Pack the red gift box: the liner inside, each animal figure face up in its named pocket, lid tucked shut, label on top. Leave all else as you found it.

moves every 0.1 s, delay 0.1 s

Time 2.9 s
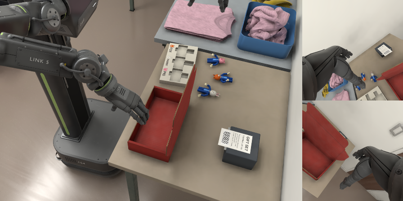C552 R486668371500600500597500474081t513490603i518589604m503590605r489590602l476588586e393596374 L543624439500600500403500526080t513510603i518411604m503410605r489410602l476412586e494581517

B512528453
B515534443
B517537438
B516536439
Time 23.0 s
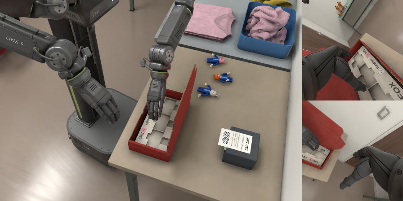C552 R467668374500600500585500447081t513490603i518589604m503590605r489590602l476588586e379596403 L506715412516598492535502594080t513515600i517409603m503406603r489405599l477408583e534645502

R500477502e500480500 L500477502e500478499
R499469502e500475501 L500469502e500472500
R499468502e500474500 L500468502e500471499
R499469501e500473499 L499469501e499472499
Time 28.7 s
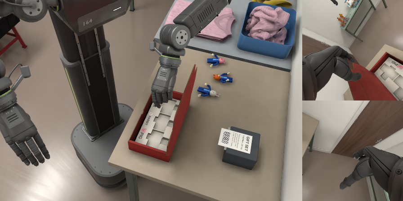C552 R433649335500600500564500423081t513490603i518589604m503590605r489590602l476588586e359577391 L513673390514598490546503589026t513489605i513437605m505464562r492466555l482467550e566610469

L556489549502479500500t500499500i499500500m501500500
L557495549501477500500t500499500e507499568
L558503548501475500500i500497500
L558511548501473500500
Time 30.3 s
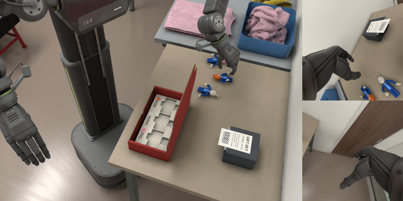C552 R433649335500600500564500423081t513490603i518589604m503590605r489590602l476588586e359577390 L574696443509598515420498561022t513485604i513437605m506464562r492466555l482467550e568621518

L519526519502463500500
L517525518502463499500e504507474
L515523517502463499500e505501470
L515521515501463499500e505496466
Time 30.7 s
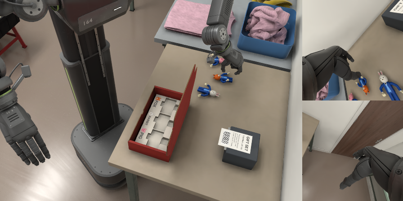C552 R433649335500600500564500423081t513490603i518589604m503590605r489590602l476588586e359577390 L581706449501598519402496522022t513485604i513437605m506464562r492466555l482467550e569625512

L514519514501463499500e504495465
L513517513501463499500e503495466
L512516513502463499500e502496468
L510515512502463500500e500501471
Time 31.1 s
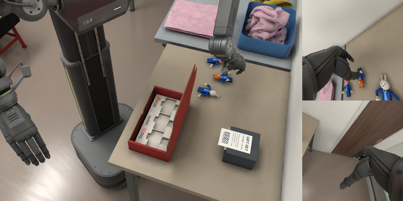C552 R433649335500600500564500423081t513490603i518589604m503590605r489590602l476588586e359577390 L585713454493598519402497479022t513485604i513437605m506464562r492466555l482467550e570623501

L509513511501463500500e499502473
L508512510501463500500e498504475
L507511509501463500500e498506475
L506509508501463500500e497505479
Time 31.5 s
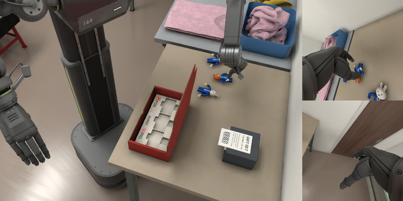C552 R433649335500600500564500423081t513490603i518589604m503590605r489590602l476588586e359577391 L588718457485598516420498440022t513485604i513437605m506464562r492466555l482467550e570623492

L505507507501463500500e497506479
L504506506501463500500e496505480
L503505505501463500500e496505479
L503504504501464500500e496506480
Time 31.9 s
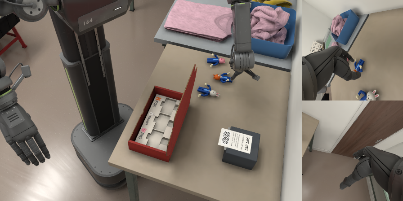C552 R433649335500600500564500423081t513490603i518589604m503590605r489590602l476588586e359577391 L590721460480597509453498412022t513485604i513437605m506464562r492466555l482467550e569625486

L502502502501473500500e496504486
hold
L500499501500494500500
hold
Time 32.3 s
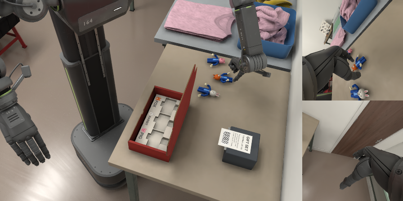C552 R433649335500600500564500423081t513490603i518589604m503590605r489590602l476588586e359577391 L591722460478597503484500401022t513485604i513437605m506464562r492466555l482467550e568626481

hold
hold
L500511511
L502522522500501500500
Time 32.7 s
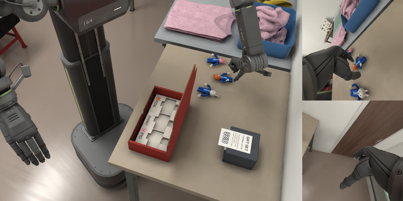C552 R433649335500600500564500423081t513490603i518589604m503590605r489590602l476588586e359577391 L591722460478597503486500401022t513485604i513437605m506464562r492466555l482467550e568626481

L503533533501502500500
L503537536501503499500
L502535531
L500529522
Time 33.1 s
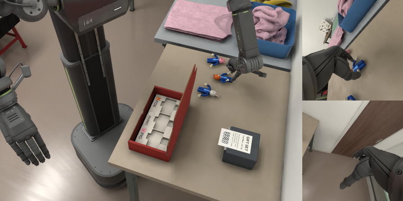C552 R433649335500600500564500423081t513490603i518589604m503590605r489590602l476588586e359577391 L592733470478597504484500401022t513485604i513437605m506464562r492466555l482467550e568632483

L498524512
L496519506e494518500
L496513502e495513501
hold
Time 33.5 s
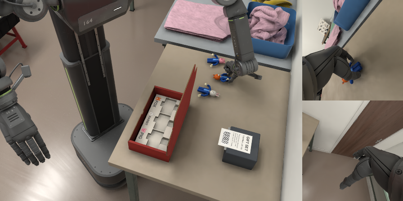C552 R433649335500600500564500423081t513490603i518589604m503590605r489590602l476588586e359577391 L591741474478597505483501401022t513485604i513437605m506464562r492466555l482467550e566639484

L499502501
hold
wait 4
L500500500
hold
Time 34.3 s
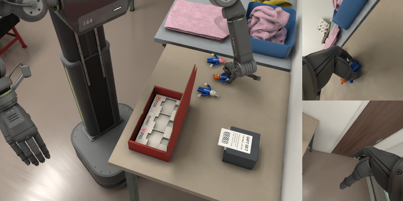C552 R433649335500600500564500423081t513490603i518589604m503590605r489590602l476588586e359577391 L591742474478598504483501401022t513485604i513437605m506464562r492466555l482467550e565640484

hold
hold
Lt501495500i500504500
hold
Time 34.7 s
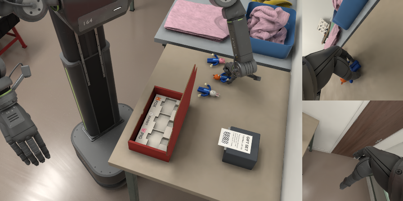C552 R433649335500600500564500423081t513490603i518589604m503590605r489590602l476588586e359577391 L591742474478598504483501401022t512485604i513437605m506464562r492466555l482467550e565640484

Li500504500
Lt500495500i500504500
Li500504500
Lt500496500i500504500
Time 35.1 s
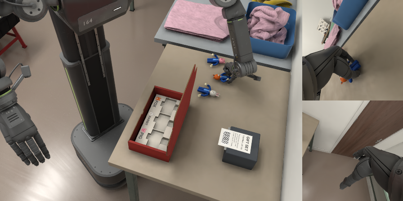C552 R433649335500600500564500423081t513490603i518589604m503590605r489590602l476588586e359577391 L591742474478598504483501401015t512480605i513442605m506464562r492466555l482467550e565640484

Lt501495500i500502500
Lt501493499i501505499
Lt502482495i502516495m500500498r500500498l501500498
Lt503473489i504526489m500500497
Lt503472488i504527488r500500498
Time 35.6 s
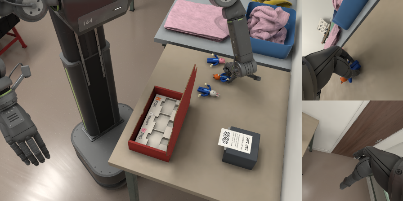C552 R433649335500600500564500423081t513490603i518589604m503590605r489590602l476588586e359577391 L591742474478598504483501401011t512478605i513444605m506464562r492466555l482467549e565640484

Lt504471488i505528487m500500497r500500498l500500498
Lt503475490i503525489r500500498
Lt503477492i503524491m500500497r500500498l501500498
Lt503480494i503520493r500500498l501499498
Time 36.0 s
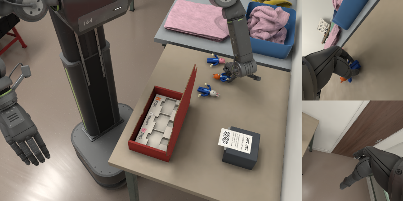C552 R433649335500600500564500423081t513490603i518589604m503590605r489590602l476588586e359577391 L591742474478598504483501401010t512477604i513444605m506464558r492466552l482467547e565641484

Lt502482495i502519494m500500497r500500498
L499493501t502486496i502515495r500500498l500500498
L499482501t502487496i501514496m500500498r500500498l500500498
L500466501m500499498r500499498
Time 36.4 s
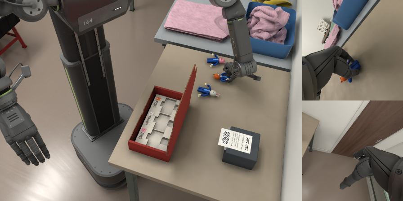C552 R433649335500600500564500423081t513490603i518589604m503590605r489590602l476588586e359577391 L591742474478598504483501401011t512477605i513445605m506464555r492466550l483466545e565640484

L500452501i502513496l500499499
L499448501t501483495i502516495
L499452501t502480494i503519493r499499499
L499465501t502478492i503522491l500499500
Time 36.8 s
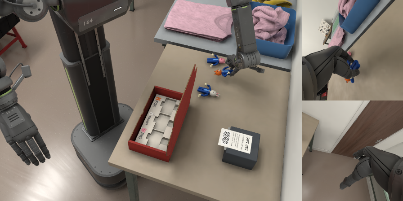C552 R433649335500600500564500423081t513490603i518589604m503590605r489590602l476588586e359577391 L591728474479598504483501401011t513477604i513444605m506463553r492465548l482466543e569629490

L499480501500500501500t502475491i504524490
Lt503472489i505527488r500499499
L500497501t503471488i505528487
hold
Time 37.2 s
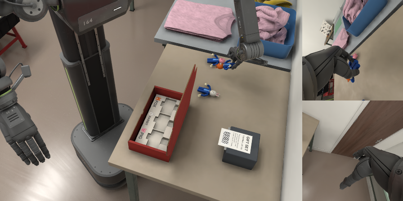C552 R433649335500600500564500423081t513490603i518589604m503590605r489590602l476588586e359577391 L591720474478598504483500401011t512477604i515445605m506463553r491464547l482465543e570623495

hold
hold
R499489501
R499479501
